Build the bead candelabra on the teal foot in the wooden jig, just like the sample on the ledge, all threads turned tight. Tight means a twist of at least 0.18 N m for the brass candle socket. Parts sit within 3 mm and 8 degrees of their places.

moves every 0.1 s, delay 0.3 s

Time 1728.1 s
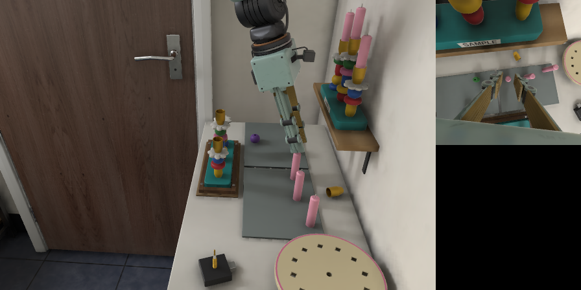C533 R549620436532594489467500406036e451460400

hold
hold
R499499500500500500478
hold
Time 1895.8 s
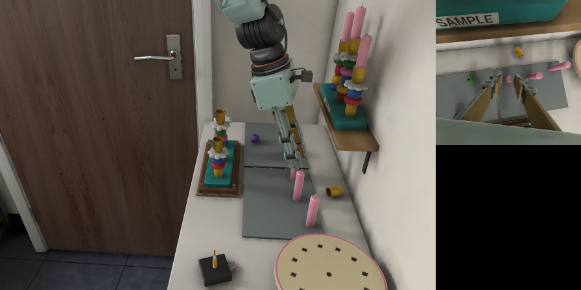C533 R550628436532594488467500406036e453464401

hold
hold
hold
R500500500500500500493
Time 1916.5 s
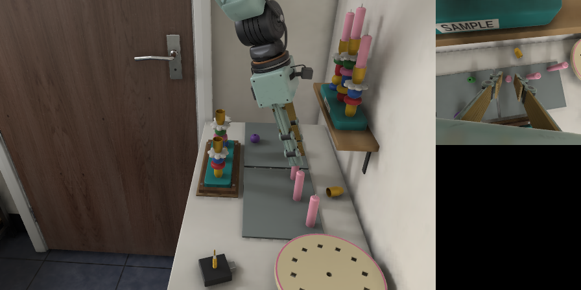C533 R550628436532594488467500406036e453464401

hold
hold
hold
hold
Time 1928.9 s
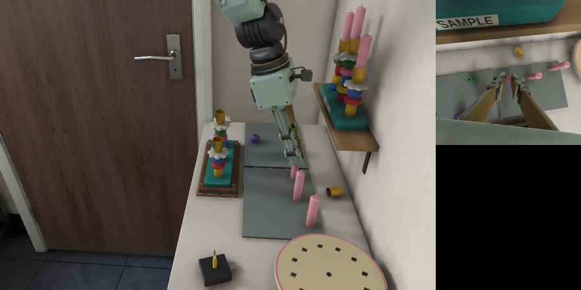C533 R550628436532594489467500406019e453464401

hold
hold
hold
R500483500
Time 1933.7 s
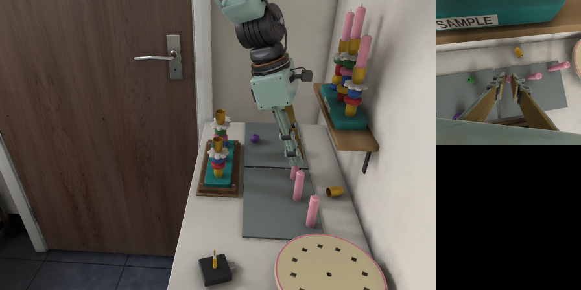C533 R550628436532594488467500406018e453464401

hold
R500500500
hold
hold
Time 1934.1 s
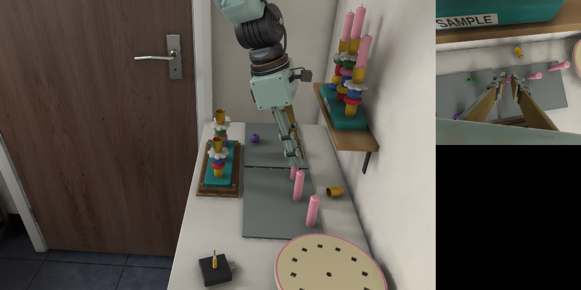C533 R549628436532594489467500406018e453464401

hold
hold
hold
hold
hold
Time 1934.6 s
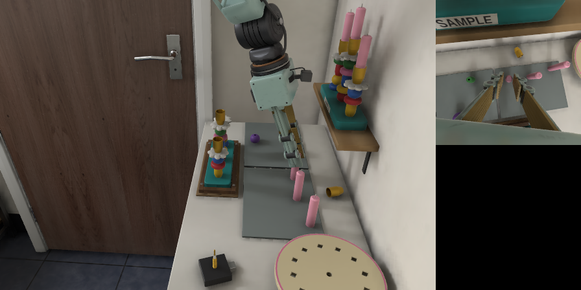C533 R549628436532594489467500406030e453464401

hold
R500483500
R500468500500500500506
R499466500
R500480500
R500493500
hold
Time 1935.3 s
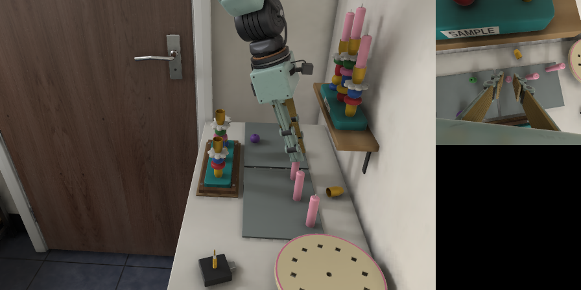C533 R549619436533594489467501406031e449457399

hold
hold
hold
hold
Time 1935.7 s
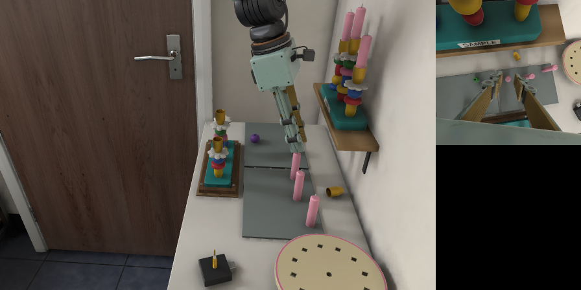C533 R549616436532594489467500406036e449456399

R500515500
R501530500
R501533500
R500522499
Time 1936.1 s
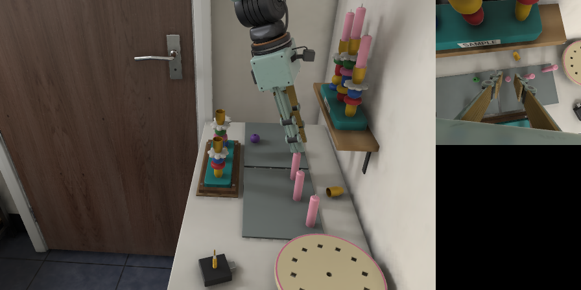C533 R549620436532594489467500406036e449458399

R499509500
hold
hold
R500500499500500500478
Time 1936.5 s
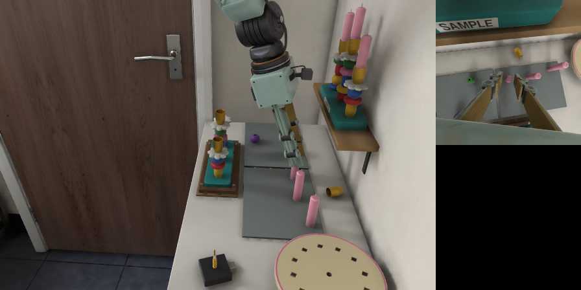C533 R550628436532594488467500406036e453464401

hold
hold
hold
hold
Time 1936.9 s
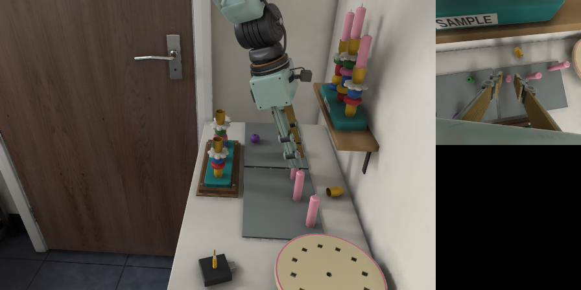C533 R549628436532594488466500406028e453464401

hold
R500500500500500500493
R500500500500500500504
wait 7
R500491500
R500484500
R500490500
R501504501
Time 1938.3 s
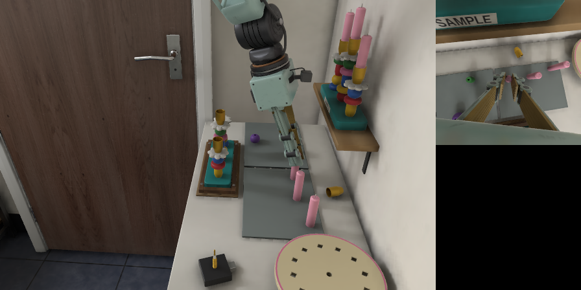C533 R549628436532594488466500406018e452463401

R501512501
R500509501
R500506500
hold
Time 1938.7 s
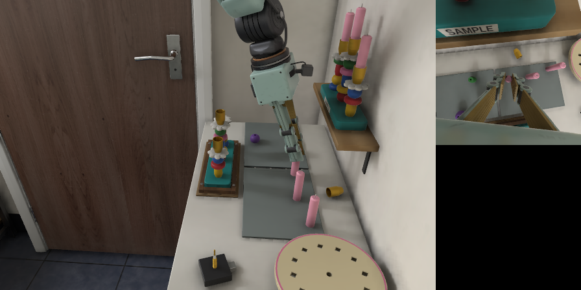C533 R550626436532594488466500406018e452463401

hold
hold
R500500500500500500511
hold
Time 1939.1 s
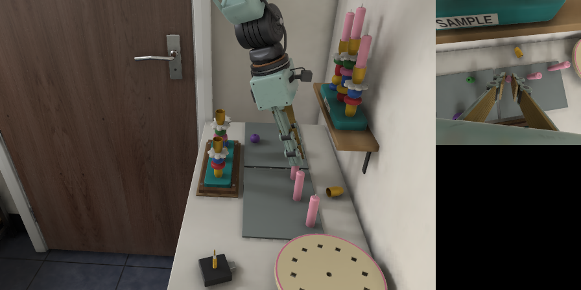C533 R550628436532594488467500406018e453464401

hold
hold
hold
hold
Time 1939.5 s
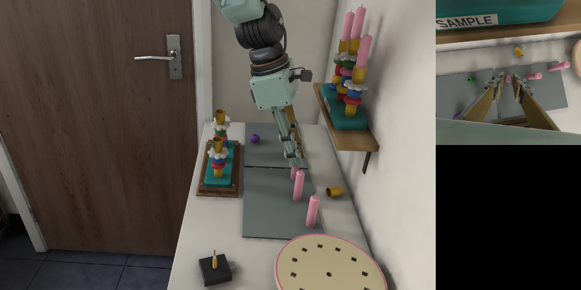C533 R550628436532594488467500406030e453464401

R500483500
R500468500500500500506
R499467500
R500480501
R500493500500500501500
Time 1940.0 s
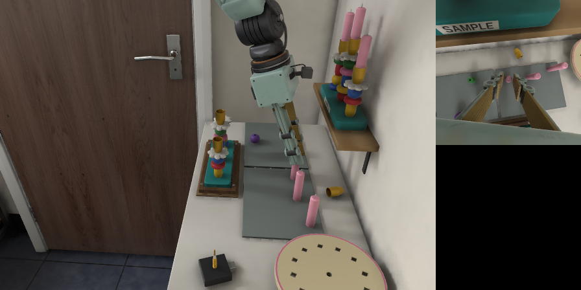C533 R549619436533594489467501406033e450460400

hold
hold
R500500500
R500499500
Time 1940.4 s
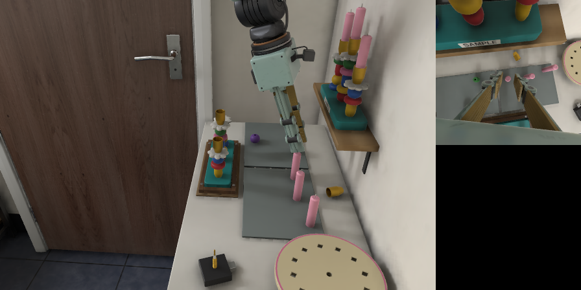C533 R549616436532594489467500406036e449456399

hold
hold
R500516500
R500530500
R501533500
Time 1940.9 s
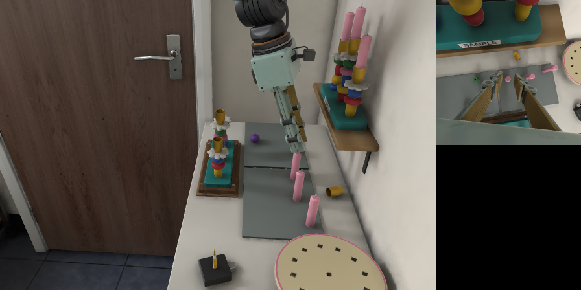C533 R549616436532594489467500406036e449456399

R500522500
R500510500
hold
hold
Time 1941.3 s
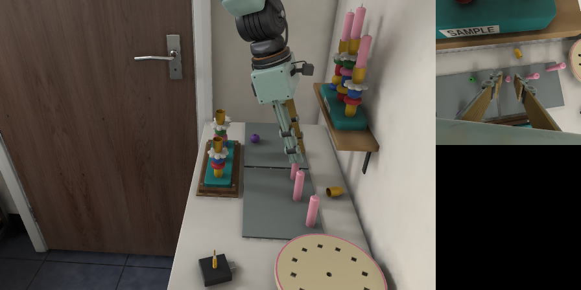C533 R550626436532594489467500406036e453463401

R500499500500500500478
hold
hold
hold
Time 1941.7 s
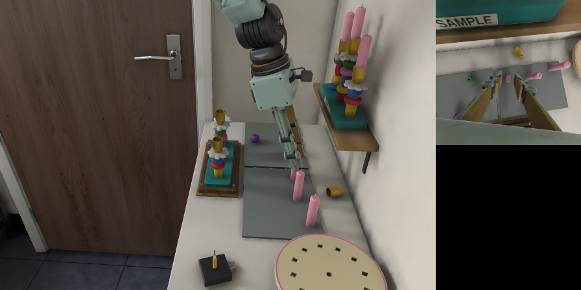C533 R550628436532594489467500406036e453464401

hold
hold
R500500500500500500493
R500500500500500500504
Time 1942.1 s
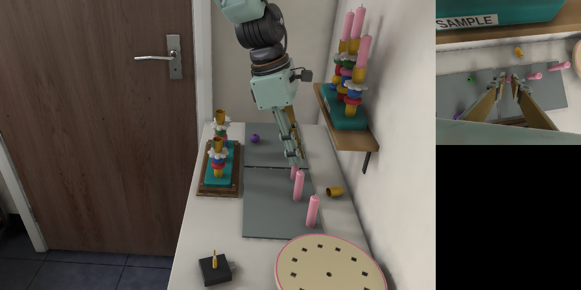C533 R550628436532594489467500406018e453464401

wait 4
R500491500
R500484500
R499490500
R500504500
R501512500
R500510501
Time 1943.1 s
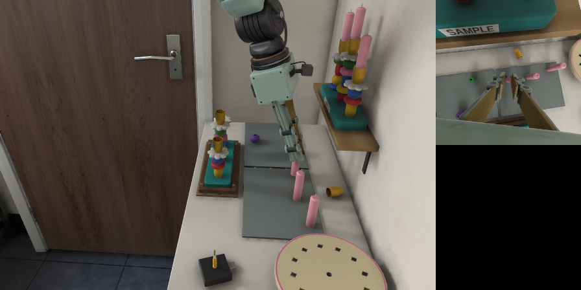C533 R549624436532594489467500406018e451461400

R500506501
hold
hold
hold
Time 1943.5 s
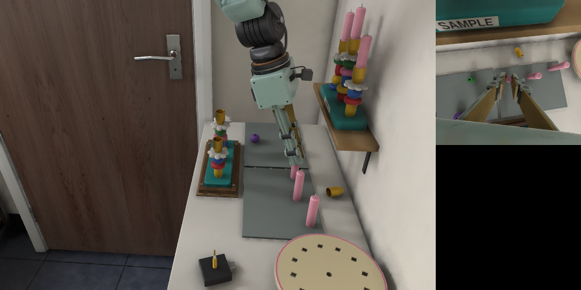C533 R550628436532594489467500406018e453464401

hold
R500500500500500500511
hold
hold
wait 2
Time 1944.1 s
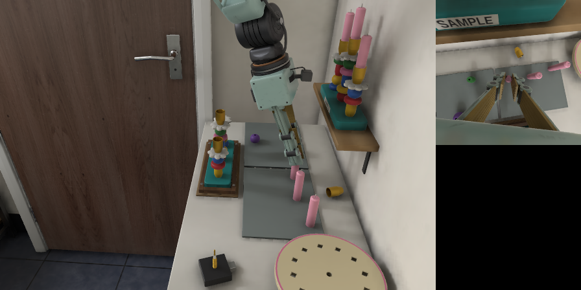C533 R550628436532594489467500406023e453464401

hold
R500483500
R500468500500500500506
R499467499
R500481500
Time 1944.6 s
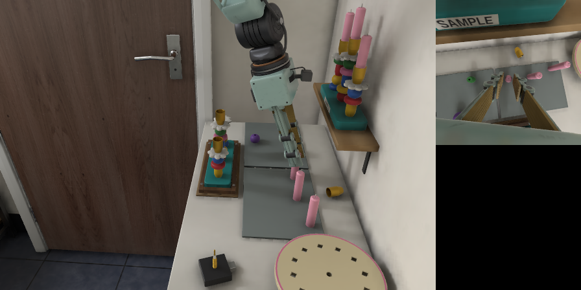C533 R550626436532594489467500406030e452462401

R500494500
R500497500
hold
hold
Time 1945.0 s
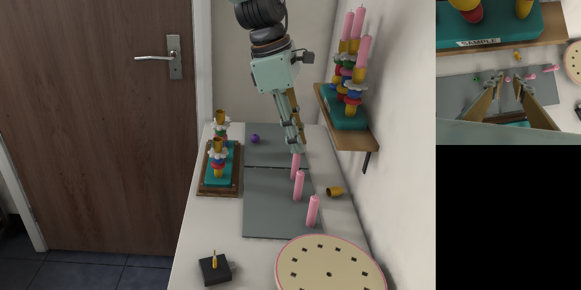C533 R549616436532594489467500406030e449456399

hold
hold
R500515500
R500530500
R501533500
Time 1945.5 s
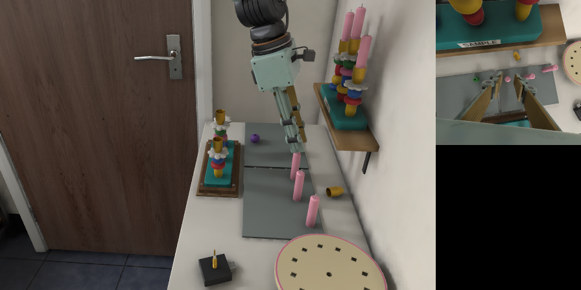C533 R549616436532594489467500406036e449457399

R500522500
R500509501
hold
hold
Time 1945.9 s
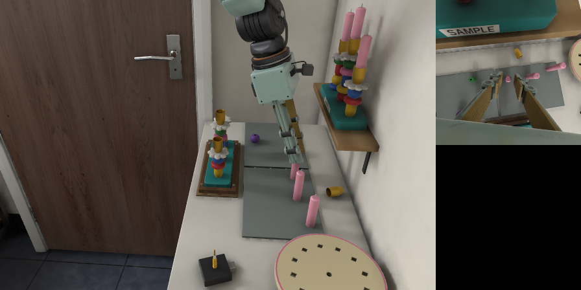C533 R550626436532594488467500406036e453463401

R499500500500500500478
hold
hold
hold
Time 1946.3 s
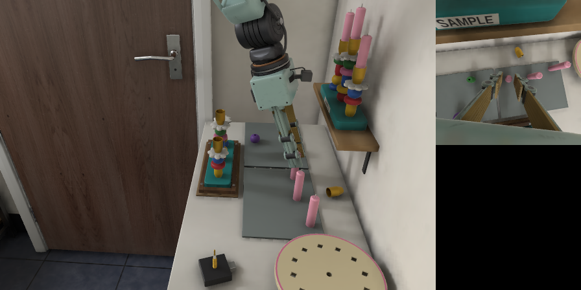C533 R549628436532594489467500406035e453464401

hold
hold
R500500500500500500493
R500500500500500500504
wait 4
